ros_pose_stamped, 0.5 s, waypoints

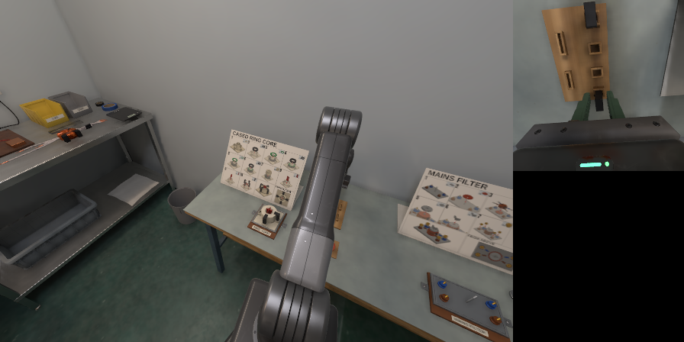R 697 -101 55, 0 -1 -100, 17 99 -1, 30. Base. Camera -86 27 790, 72 25 -64, 32 -95 0
pose: {position: {x: 0.6972, y: -0.1007, z: 0.0552}, orientation: {x: -0.083, y: -0.997, z: 0.003, w: 0.001}}
gripper: {position: 0.0301}
base: {forward: 0.0000, left: 0.0000, turn_left: 0.000}

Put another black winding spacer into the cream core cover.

pose: {position: {x: 0.6969, y: -0.1003, z: 0.0553}, orientation: {x: -0.083, y: -0.997, z: 0.003, w: 0.001}}
gripper: {position: 0.0001}
base: {forward: 0.0000, left: -0.0001, turn_left: 0.000}
